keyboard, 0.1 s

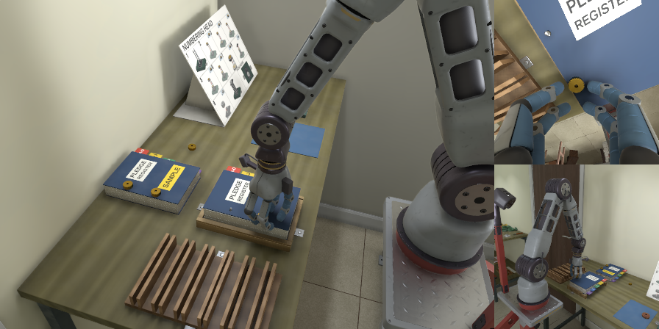R 84 662 597, 5 100 -5, 68 0 73, 35, tips 18 -26 147, 18 24 147, -18 18 145, -18 -18 145. Base. Camera 747, 3 65 76, 100 -5 0

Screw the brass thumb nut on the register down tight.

> d1 w3 q12 thumb 0 1 0
